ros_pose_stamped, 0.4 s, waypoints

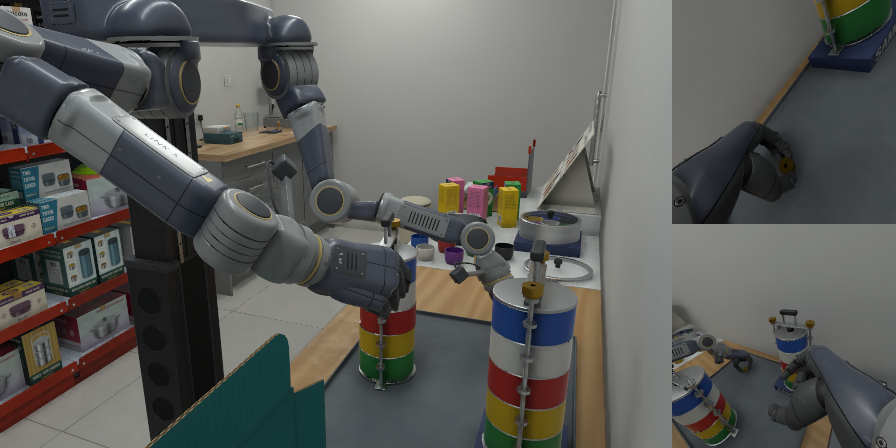R 447 -259 288, -8 71 -70, 98 20 9, 24, tips 15 19 125, 15 74 125, 6 43 74, -10 40 66, -21 39 59. L 596 106 21, -6 3 -100, -92 39 7, 19, tips 15 -30 124, 24 -63 125, 6 -64 125, -10 -42 57, -22 -41 51. Base. Camera 660 -882 575, -38 88 -29, 92 39 -2
right_pose: {position: {x: 0.4467, y: -0.2591, z: 0.2876}, orientation: {x: -0.569, y: -0.725, z: -0.275, w: 0.274}}
right_gripper: {position: 0.0242}
right_thumb: {thumb_x: 0.0151, thumb_y: 0.0194, thumb_z: 0.1248}
right_index: {index_x: 0.0151, index_y: 0.0742, index_z: 0.1255}
right_middle: {middle_x: 0.0065, middle_y: 0.0431, middle_z: 0.0741}
right_ring: {ring_x: -0.0098, ring_y: 0.0402, ring_z: 0.0658}
right_little: {little_x: -0.0210, little_y: 0.0390, little_z: 0.0593}
left_pose: {position: {x: 0.5963, y: 0.1065, z: 0.0208}, orientation: {x: 0.553, y: -0.832, z: -0.029, w: 0.019}}
left_gripper: {position: 0.0185}
left_thumb: {thumb_x: 0.0152, thumb_y: -0.0300, thumb_z: 0.1240}
left_index: {index_x: 0.0238, index_y: -0.0629, index_z: 0.1253}
left_middle: {middle_x: 0.0064, middle_y: -0.0640, middle_z: 0.1247}
left_ring: {ring_x: -0.0102, ring_y: -0.0418, ring_z: 0.0568}
left_little: {little_x: -0.0216, little_y: -0.0414, little_z: 0.0512}
base: {forward: 0.0000, left: 0.0000, turn_left: 0.000}

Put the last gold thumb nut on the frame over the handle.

right_pose: {position: {x: 0.4466, y: -0.2591, z: 0.2877}, orientation: {x: -0.569, y: -0.725, z: -0.275, w: 0.274}}
right_gripper: {position: 0.0241}
right_thumb: {thumb_x: 0.0150, thumb_y: 0.0198, thumb_z: 0.1244}
right_index: {index_x: 0.0153, index_y: 0.0736, index_z: 0.1255}
right_middle: {middle_x: 0.0065, middle_y: 0.0434, middle_z: 0.0739}
right_ring: {ring_x: -0.0099, ring_y: 0.0402, ring_z: 0.0657}
right_little: {little_x: -0.0209, little_y: 0.0390, little_z: 0.0587}
left_pose: {position: {x: 0.5965, y: 0.1064, z: 0.0463}, orientation: {x: 0.557, y: -0.830, z: -0.029, w: 0.019}}
left_gripper: {position: 0.0033}
left_thumb: {thumb_x: 0.0163, thumb_y: -0.0390, thumb_z: 0.1219}
left_index: {index_x: 0.0230, index_y: -0.0585, index_z: 0.1243}
left_middle: {middle_x: 0.0064, middle_y: -0.0604, middle_z: 0.1236}
left_ring: {ring_x: -0.0103, ring_y: -0.0432, ring_z: 0.0559}
left_little: {little_x: -0.0211, little_y: -0.0409, little_z: 0.0513}
base: {forward: 0.0001, left: 0.0000, turn_left: 0.000}
